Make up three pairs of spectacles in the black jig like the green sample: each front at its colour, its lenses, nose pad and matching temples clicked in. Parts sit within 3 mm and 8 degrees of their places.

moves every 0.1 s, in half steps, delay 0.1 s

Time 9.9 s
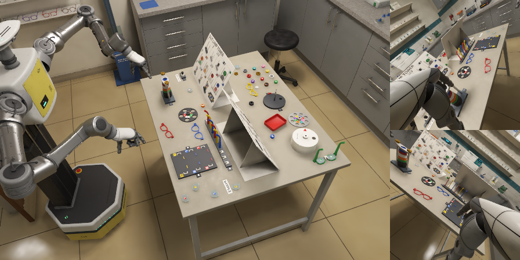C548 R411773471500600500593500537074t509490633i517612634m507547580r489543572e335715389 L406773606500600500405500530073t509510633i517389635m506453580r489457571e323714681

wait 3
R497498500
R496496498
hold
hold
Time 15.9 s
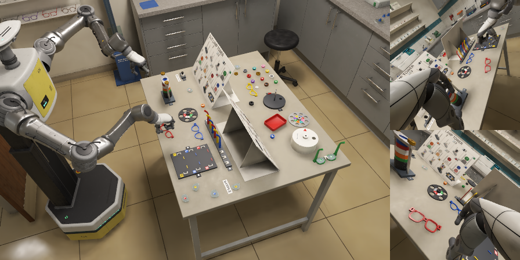C548 R446801519499600499586501551020t515525622i517574624m507547580r489543572e375742435 L406773606500600500405500530026t515478625i517419625m506453580r489457571e323714682

R512542516502498496500i500499500 Lt501496498i500502500
R500524500t500503499i501495498r500500499 Lt501496500
R498506497t500501500i500499500
Rt500501500 Lt500496499i501505498m500500499r500500499
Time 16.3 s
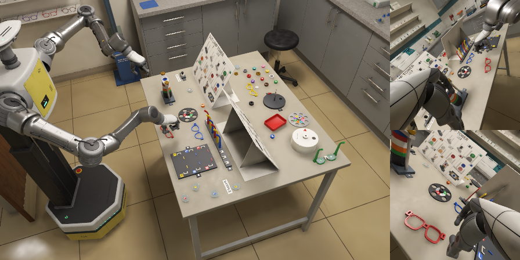C548 R451811527500600500585500553013t516530622i518571624m507547580r489543572e376748443 L406773606500600500405500530025t515479622i517423624m507453581r489457572e323714682

Lt501488497i502513496m500500497r500500497
Ri500501500 Lt500498500i500499500m500499500r500500499
Lm500500501r500500501
hold
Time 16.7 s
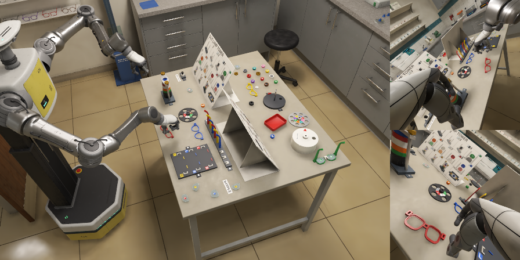C548 R451811527500600500585500553012t516531622i518570624m507547580r489543571e376748443 L406773606500600500405500530012t516470621i518431621m507453578r489457570e323714682

hold
Lt500501500
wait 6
R498498497 L499498496
hold
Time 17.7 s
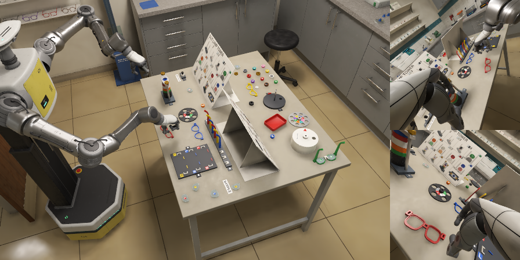C548 R451811527500600500585500553012t516531622i518571624m507547580r489543571e376748443 L406773606500600500405500530021t515475622i517423623m507453580r489457571e323714682

hold
hold
R499510498
R499524498
R500542500
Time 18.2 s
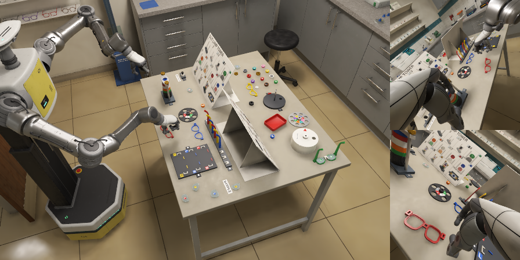C548 R451812527500600500585500553012t516531622i518571624m507547580r489543571e376748443 L406773606500600500405500530021t515475622i517423624m507453580r489457571e323714681

R502550499500500500500
R502548499
R499540498
R499532498
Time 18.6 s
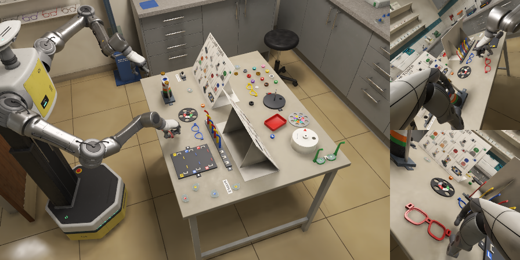C548 R452821527500600500585500553012t516531622i518571624m507547580r489543571e374754446 L406773606500600500405500530021t515475622i517423623m507453580r489457571e323714681

R498524497
R497516500
R496516498
hold
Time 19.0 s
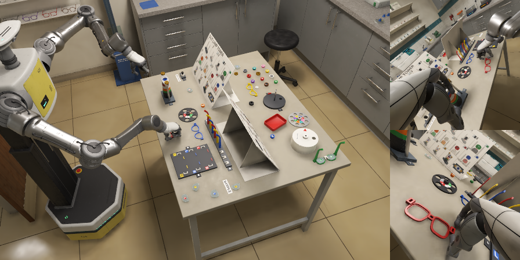C548 R452826527500600500585500553012t516531622i518570623m507547580r489543571e374756448 L406773606500600500405500530021t515475622i517423623m507453580r489457571e323714681

Rt500502500i500500501
Rt500505500i500496500m500500498r500501498
Rt501509498i501492498m500500496r500500497
Rt500510498i501491498r500500497
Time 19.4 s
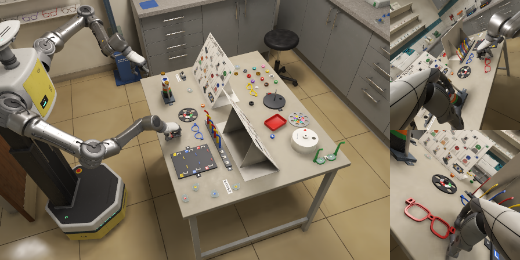C548 R452826527501600500585499553011t517532621i518570622m507547580r489543571e373757448 L406773606500600500405500530021t515475622i517423623m507453580r489457571e323714681

Rt500506499i501494499m500500497r500500497
Rt499500502i499501502m500500497r500500497
R495506496t499495503i499505504m500500497r500500497
R495504496r500501499
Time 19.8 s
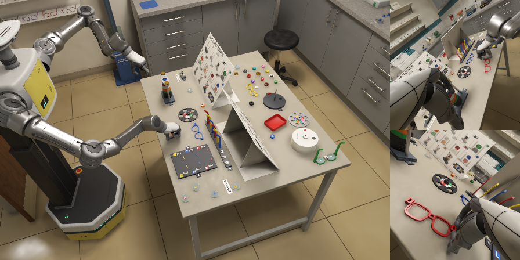C548 R452826527500600500585500553002t518537620i519564620m507547575r489544566e373757448 L406773606500600500405500530021t515475622i517423623m507453580r489457571e323714681

R496504495i499505503m500500502r500501502
hold
Rt499496501i499505502m500500504r500499503
hold
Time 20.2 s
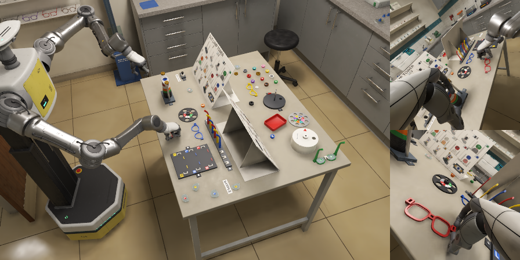C548 R452826527500600500585500553004t517535621i519565622m507547575r489544567e373757448 L406773606500600500405500530021t515475622i517423623m507453580r489457571e323714681

Rt500500501i500501501m500500503r500499502
Rt500510498i501492498m500500501r500501500
Rt502519494i503484493m500500497r500501498
Rt502522492i504480490r500500497
Rt501519492r500500497
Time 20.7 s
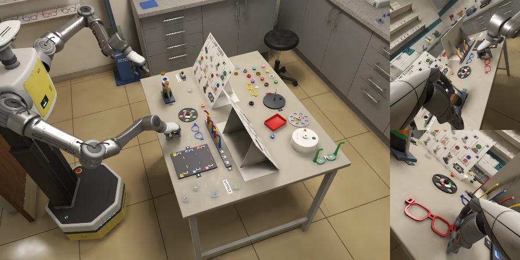C548 R452826527500600500585500553001t518538620i519563621m507547577r489544568e373757448 L406773606500600500405500530021t515475622i517423623m507453580r489457571e323714681

Rt502521492i504481490m500500497r500500497
Rt502521492m500500497r500501497
Rt502521492m500500497r500501497
Rt502520492i504481490m500500497r500501497
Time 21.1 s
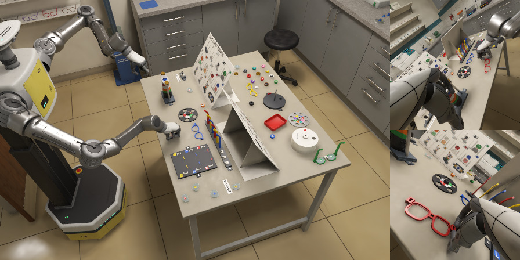C548 R452826527500600500585500553000t518539620i519563621m507547573r489544565e373757448 L406773606500600500405500530021t515475622i517423623m507453580r489457571e323714681

R496504498t502520492m500500497
R496498498t502520492m500501497r500501498
R496492498t502520492e506488501
R496484498t502520492m500502499r500501499
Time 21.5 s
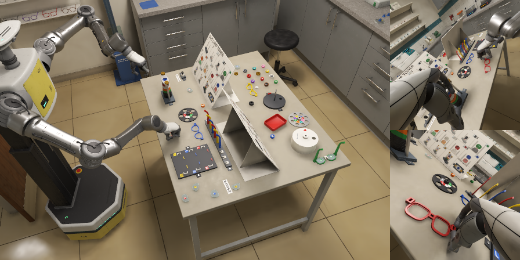C548 R452826527500600500585500553000t518539621i519563621m507547569r489545561e374757448 L406773606500600500405500530021t515475622i517423623m507453580r489457571e323714681

R498474497t502521491
R495460496t502521491
R493446493t501520491
R480442472500504500500t501520491
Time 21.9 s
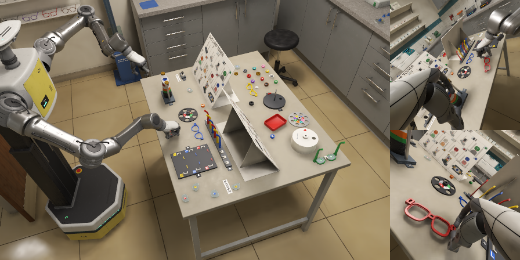C548 R452823527500600500585500553001t518539621i519563622m507549568r489546560e374753446 L406773606500600500405500530021t515475622i517423623m507453580r489457571e323714681

R465446451500508500500t501520491
R451454432501510502500t501520491
R442462423500510503500t501520491
R443464421500510503500t501520491
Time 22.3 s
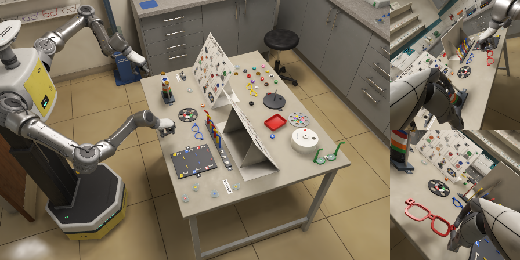C548 R446811518501600500587499549001t518539621i519563622m507549568r489546560e371749434 L406773606500600500405500530021t515475622i517423623m507453580r489457571e323714681

R441466422500510503500t501520491e459474423
R441464422500512500500t501520491e456472426
R441466422498512501500t501520491e453468428
R440466420500510503500t501520491
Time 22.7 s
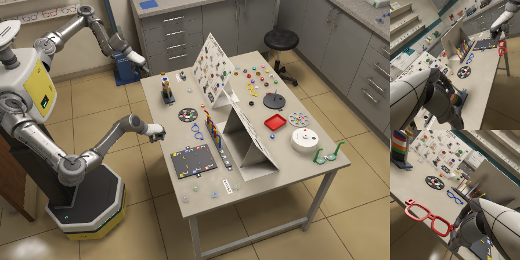C548 R434803502501600500591499542001t518539621i519563622m507549568r489546560e362744417 L406773606500600500405500530021t515475622i517423623m507453580r489457571e323714681

R441464419500510503500t501520491
R443466421500512503500t501520491
R442466423500512503500t501520491
R444466427500510503500t501520491
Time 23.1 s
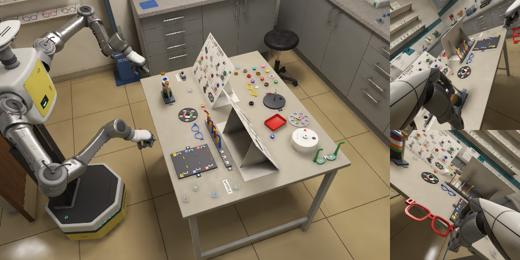C548 R422796486501600500594500534001t518539621i519563622m507549568r489546560e350737402 L406773606500600500405500530021t515475622i517423623m507453580r489457571e323714681

R448470432498508501500t501520491
R461476449500508500500t501520491
R474486467t501520491
R488492484t501520491
